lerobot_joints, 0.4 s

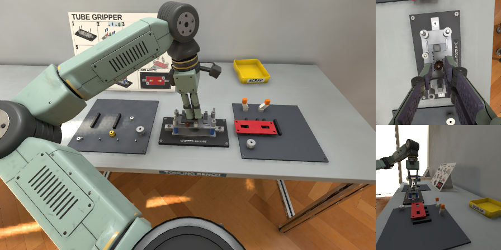R joints -61 101 68 113 64 99 40, 637 -15 956, -2 -17 -99, -99 13 0, 21. Torso joints 591. Base. Camera 236 1 1320, 68 1 -73, 1 -100 0
{"j1.pos": -61.2, "j2.pos": 100.6, "j3.pos": 67.7, "j4.pos": 112.6, "j5.pos": 64.5, "j6.pos": 98.7, "j7.pos": 40.1, "grip.pos": 17, "t1.pos": 590.6, "forward.pos": 0.0, "left.pos": 0.0, "turn_left.pos": 0.0}

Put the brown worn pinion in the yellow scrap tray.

{"j1.pos": -61.4, "j2.pos": 99.5, "j3.pos": 68.9, "j4.pos": 113.7, "j5.pos": 65.8, "j6.pos": 97.8, "j7.pos": 40.0, "grip.pos": 17, "t1.pos": 590.7, "forward.pos": 0.0, "left.pos": 0.0, "turn_left.pos": 0.0}
